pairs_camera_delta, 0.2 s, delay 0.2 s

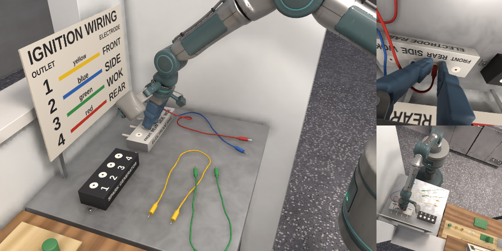R -130 -6 1065, -33 72 61, -43 46 -77, 16. Camera 1499, 1 -83 -55

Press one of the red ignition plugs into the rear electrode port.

position x=+1 y=-1 z=+1
